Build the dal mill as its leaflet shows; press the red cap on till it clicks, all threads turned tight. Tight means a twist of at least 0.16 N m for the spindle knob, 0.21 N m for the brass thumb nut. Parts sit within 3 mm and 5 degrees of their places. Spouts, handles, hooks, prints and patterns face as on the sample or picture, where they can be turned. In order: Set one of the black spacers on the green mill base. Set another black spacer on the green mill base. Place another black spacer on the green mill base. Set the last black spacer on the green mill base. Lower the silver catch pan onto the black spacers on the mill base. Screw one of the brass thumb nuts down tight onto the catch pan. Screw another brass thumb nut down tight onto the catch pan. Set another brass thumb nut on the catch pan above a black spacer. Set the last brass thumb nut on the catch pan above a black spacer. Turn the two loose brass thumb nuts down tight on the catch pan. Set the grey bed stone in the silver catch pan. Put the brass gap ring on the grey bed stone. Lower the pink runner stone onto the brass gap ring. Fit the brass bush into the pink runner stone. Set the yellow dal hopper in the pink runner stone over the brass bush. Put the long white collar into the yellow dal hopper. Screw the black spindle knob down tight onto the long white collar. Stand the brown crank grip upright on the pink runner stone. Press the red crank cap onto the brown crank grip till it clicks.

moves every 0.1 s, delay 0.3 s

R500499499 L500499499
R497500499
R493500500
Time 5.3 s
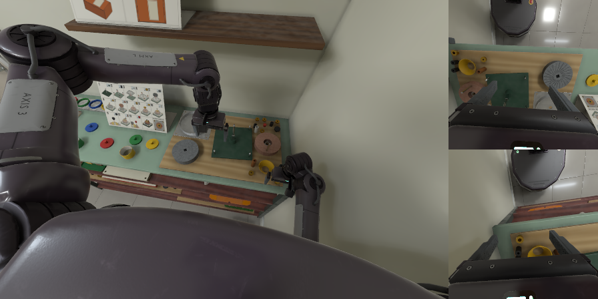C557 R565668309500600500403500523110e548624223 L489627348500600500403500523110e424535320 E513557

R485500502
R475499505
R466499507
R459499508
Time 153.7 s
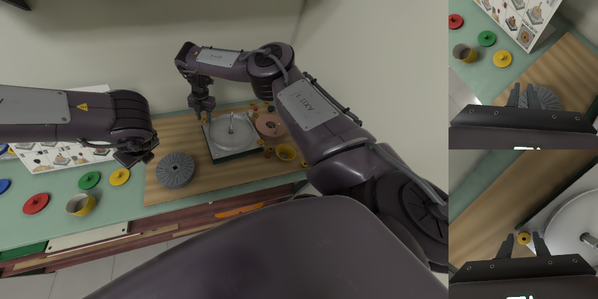C554 R479628385500600500594500466040e528542331 L431609321459587529558500582015e412507262 E475554

R501499497500494500500
R501499497500486500500
R501499498500473500500
R501499498500460500500
R501499498500455500500e493490496
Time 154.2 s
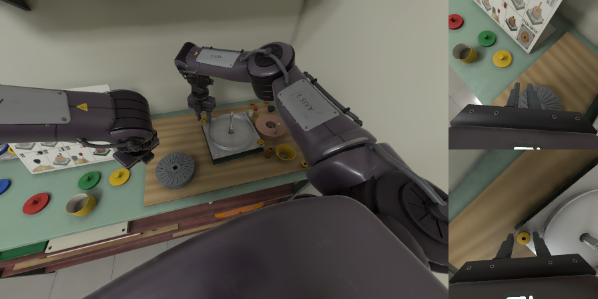C554 R479628385500600500595500469040e529542331 L431609321459587529558500582015e412507262 E475554

R501499498500454500500
R501498498500454500500e496498498
R501499498500454500500
R501500498500454500500e496502499
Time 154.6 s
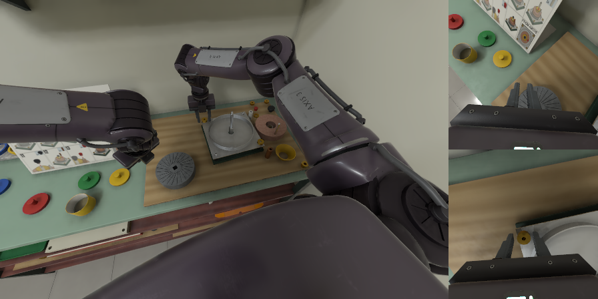C554 R479628385500600500597500523040e528538331 L431608321459587529558500582015e412507262 E475554

R501499499501454500500e497504500
R501499499500454500500e497506500
R501499498500454500500
R501499498500454500500e495504499
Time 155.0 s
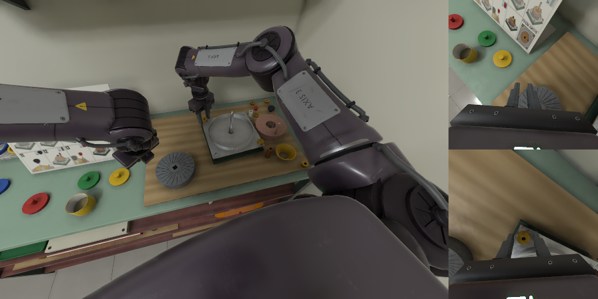C554 R479627385500600500551500586040e528536330 L431608321459587529558500582015e412507262 E475554

R501499498500456500460
R501500498500468500500
R500499498500482500500
R500499498500497500500
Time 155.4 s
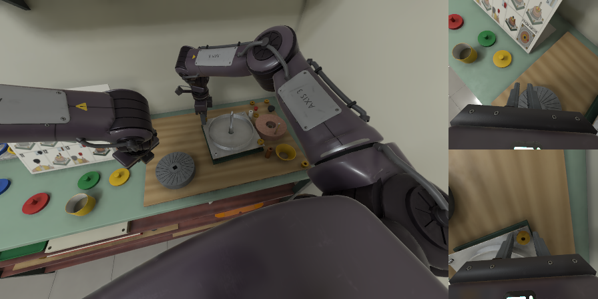C554 R479627385500600500491500600040e528536330 L431608321459587529558500582015e412507262 E475554

R501499498500511500500
R501499498500529500500
R501499498500544500500
R501499498500550500500
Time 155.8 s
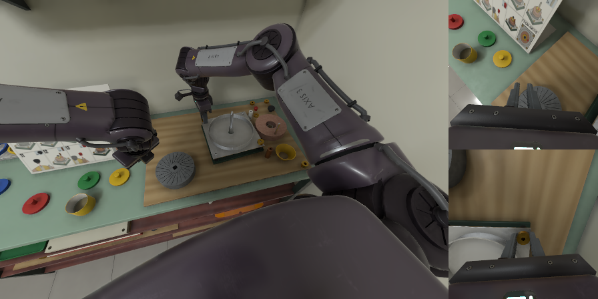C554 R479627385500600500464500593026e528535330 L431608321459586529558500582015e412507262 E475554

R501499498500551500500
R501499498500551500500
R501499497500551500500e496509500
R501499497500551500500e495505499
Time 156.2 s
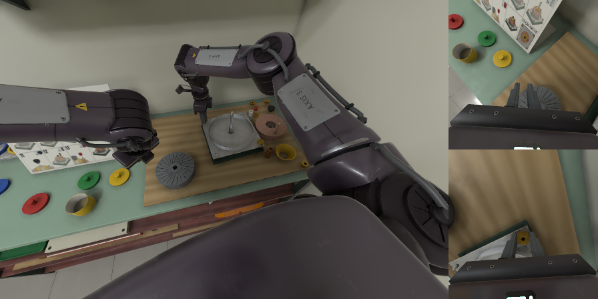C554 R479627385500600500519500598026e528538331 L431608321459587529558500582015e412507262 E475554

R501499497500551500500e494502498
R501499497500551500500
R500499497500551500500e495503499
R500499497500551500500e495501499
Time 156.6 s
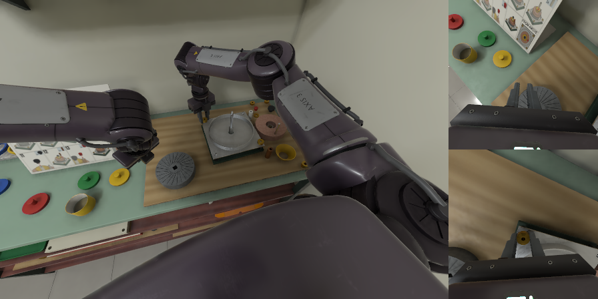C554 R479627385500600500588500547026e529541331 L431608321459587529558500582015e412507262 E475554

R500499497500551500500e495502499
R500499497500551500500e495503499
R500499497500551500500e495503499
R500499497500551500500e494502498
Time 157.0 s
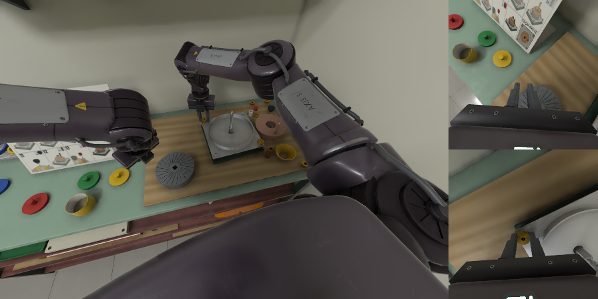C554 R479627385500600500598500481026e528541331 L431608321459586529558500582015e412507262 E475554

R500499497500551500500e494501498
R500499497500551500500
R499499497500551500500e494505499
R499499498500551500500e493501498
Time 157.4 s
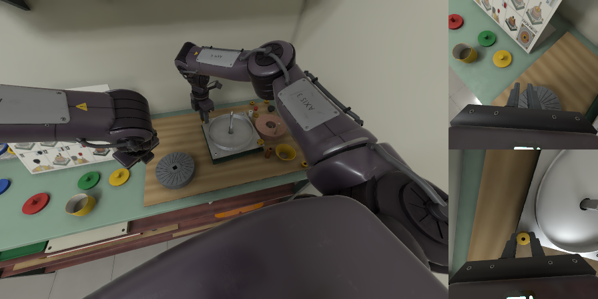C554 R479627385500600500555500417026e529541331 L431608321459586529558500582015e412507262 E475554

R499499498500551500500
R499499498500552500500e493504498
R500499498500551500500e496500499
R500499498500551500500e496501499
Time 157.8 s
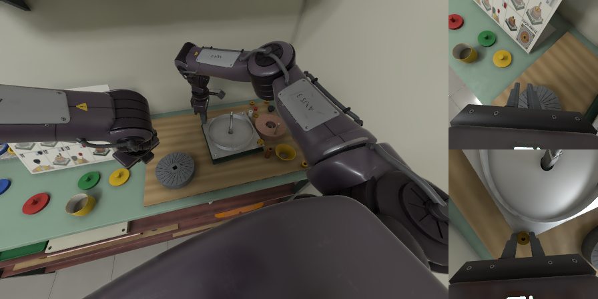C554 R479628385500600500480500402026e528541331 L431608321459586529558500582015e412507262 E475554

R500499498500551500500
R500499498500551500500e493505498
R500499499500549500512
R500499499500535500500
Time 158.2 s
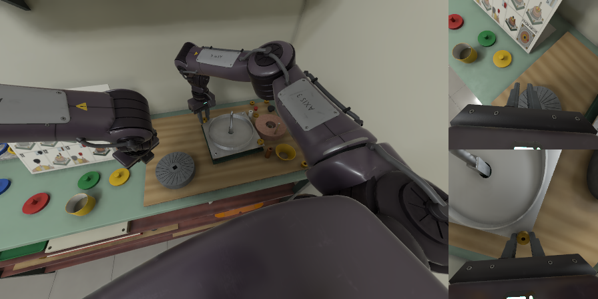C554 R479628385500600500411500454026e529542331 L431608321459587529558500582015e412507262 E475554

R500499499500520500500
R500499499500509500500
hold
hold
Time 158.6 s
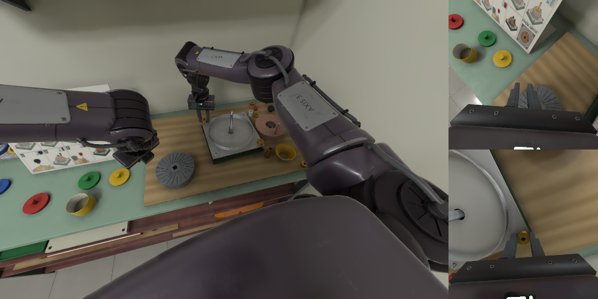C554 R479628385500600500401500510026e528544332 L431608321459586529558500582015e412507263 E475554

hold
R502499497
hold
hold
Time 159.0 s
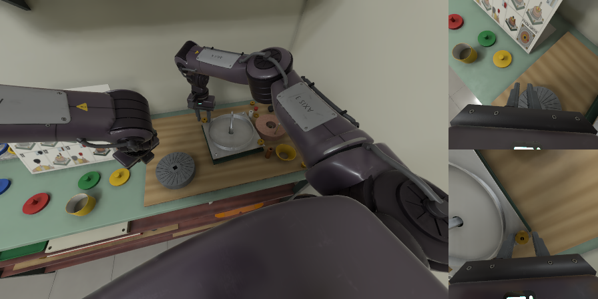C554 R479628385500600500402500518038e528544331 L431608321459587529558500582015e412507262 E475554

hold
R501500497501494500500e496499498
R501499497501485500500 Le500502501
R501499498500470500500e494494497
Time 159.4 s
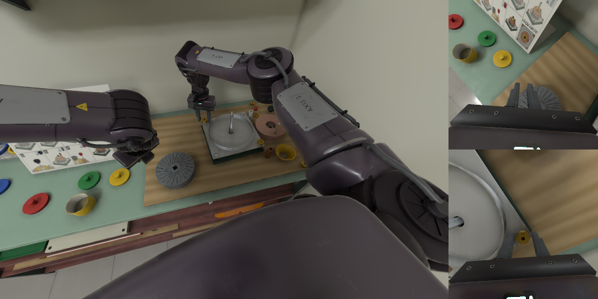C554 R479628385500600500402500518038e528544331 L431608321459586529558500582015e412507262 E475554

R502500498500455500500
R501497498500448500500
R501499497500448500500
R500499498500448500500
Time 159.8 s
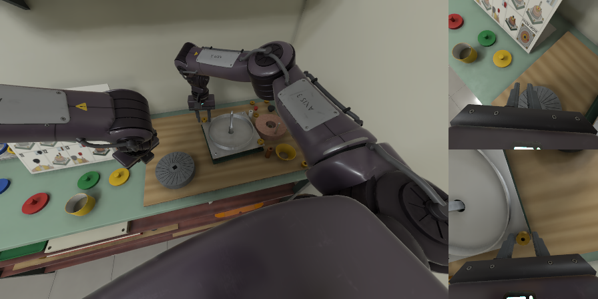C554 R479627385500600500404500474038e529540331 L431608321459586529558500582015e412506262 E475554

R501500498500447500500
R501499498500447500500e494499498
R501499498500448500500e495504499
R501500498500448500500e494505499
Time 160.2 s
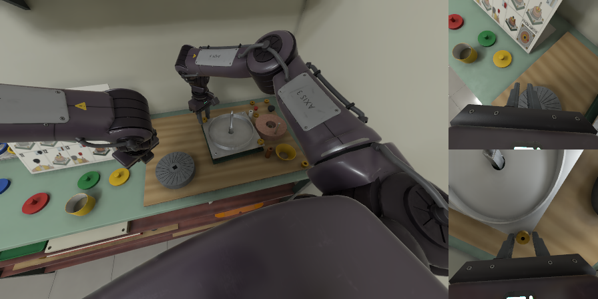C554 R479627385500600500444500417038e528537331 L431608321459586529558500582015e412506262 E475554

R501500498501448500500e495503499
R501499498501447500500e495503499
R501499498500447500500e495504499
R501499498500447500500e495504499
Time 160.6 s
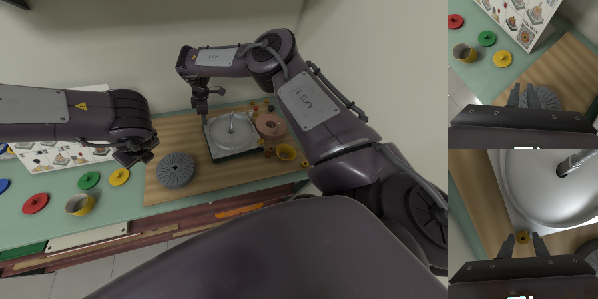C554 R479628385500600500521500402038e528536330 L431608321459586529558500582015e412507262 E475554

R501499498500447500500e495504499
R501499498500448500500e495503499
R501499498500448500500e495503499
R501499498500447500500e495503499
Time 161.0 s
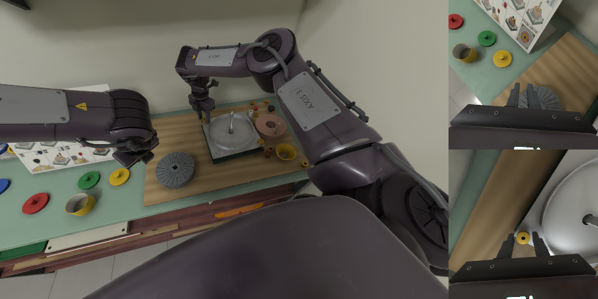C554 R479628385500600500586500449038e528536330 L431608321459587529558500582015e412506262 E475554

R501499498500447500500e495504499
R501500498500447500500
R500500498500447500500e496503499
R500498499500448500500e497506500
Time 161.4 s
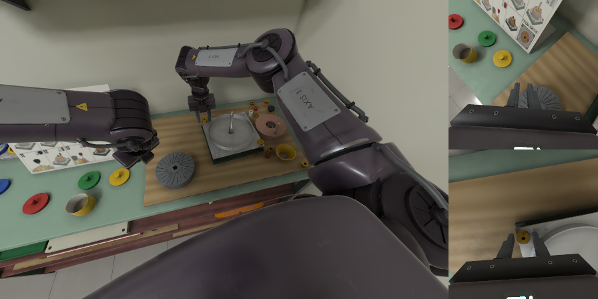C554 R479628385500600500596500527038e528536330 L431608321459587529558500582015e412507262 E475554

R501499499500448500500e497506500
R501499498500447500500e495504499
R501500498500447500500e495503499
R501499498500448500500e496502499
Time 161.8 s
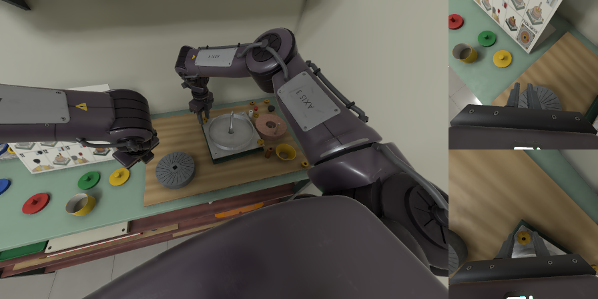C554 R479627385500600500537500593038e528536330 L431608321459586529558500582015e412507262 E475554

R501499498500450500462e495504499
R501499498500464500500
R501500498500481500500
R501499498500497500500
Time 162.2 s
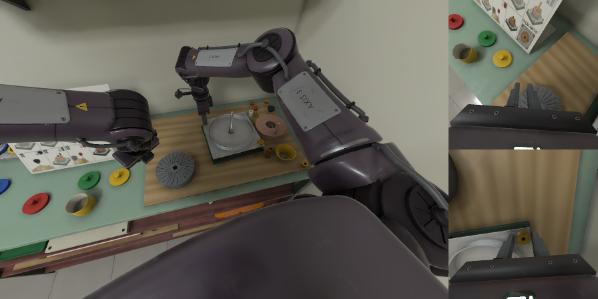C554 R479628385500600500468500595038e528536330 L431608321459587529558500582015e412507262 E475554

R501499498500511500500
R501499498500530500500
R501499498500546500500
R501499498500552500500
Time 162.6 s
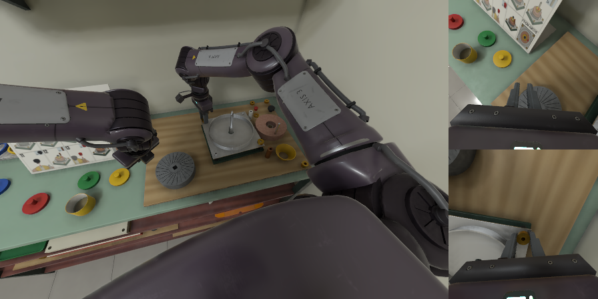C554 R479628385500600500449500586026e528536330 L431608321459587529558500582015e412507262 E475554

R501499498500553500500
R501499498500552500500
R501499498500552500500e495504499
R501499497500553500500
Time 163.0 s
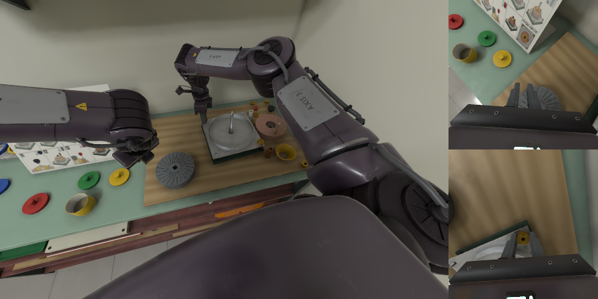C554 R479628385500600500515500599026e528540331 L431608321459587529558500582015e412507262 E475554

R501499497500553500500e496502499
R501499497500553500500e494501498
R501499497500553500500e494502498
R500499497500553500500
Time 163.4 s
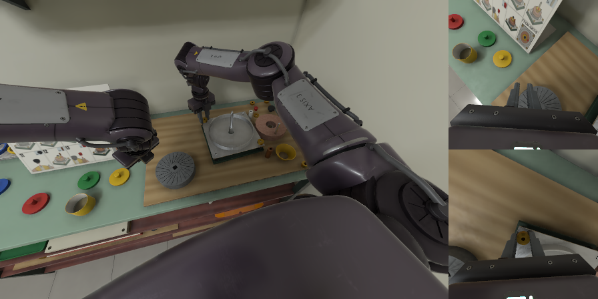C554 R479628385500600500587500549026e529541331 L431608321459587529558500582015e412506262 E475554

R500499497500552500500e493503498
R500499497500552500500e495500499
R500499497500553500500e494501498
R500499497500553500500
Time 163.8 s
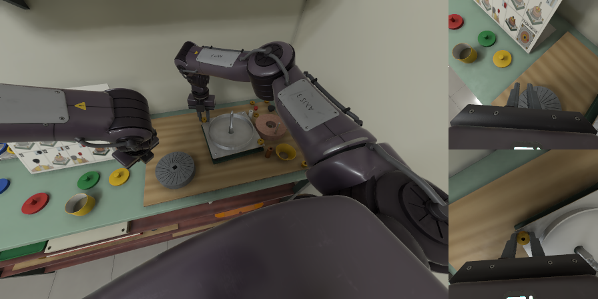C554 R479627385500600500598500480026e528542331 L431608321459586529558500582015e412506262 E475554

R500499497500553500500e495504499
R500499497500553500500e494500498
R500499497500553500500
R500499498500553500500e493504498
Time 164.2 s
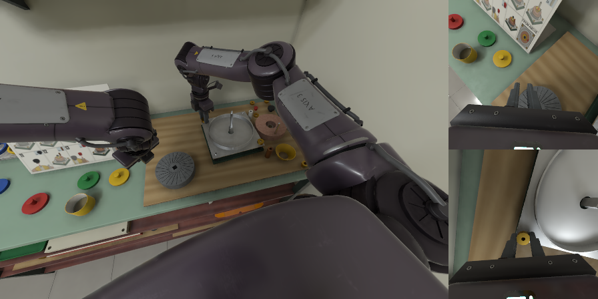C554 R479628385500600500544500410026e529542331 L431608321459586529558500582015e412506262 E475554

R499499498500553500500e493500498
R499499498500553500500e494503499
R499499498500553500500e494504499
R500499498500553500500e495503499
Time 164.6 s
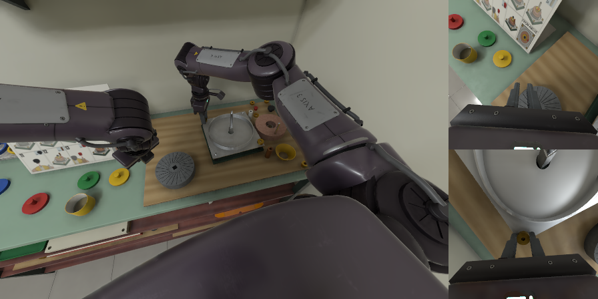C554 R479628385500600500465500406026e528541331 L431608321459586529558500582015e412506262 E475554

R500499498500552500500e495503499
R500499498500553500500
R500499498500550500512
R500499499500536500500
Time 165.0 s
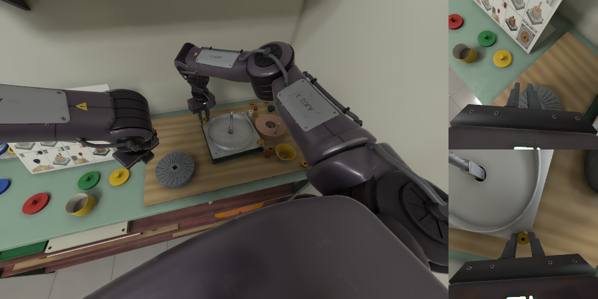C554 R479628385500600500412500452026e528542331 L431608321459586529558500582015e412507262 E475554

R500499499500520500500
R500499499501509500500
R501499498
hold
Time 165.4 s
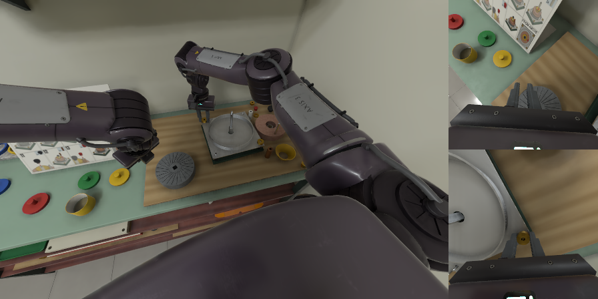C554 R478628385500600500401500516030e527545331 L431608321459586529558500582015e412507263 E475554

hold
hold
hold
hold
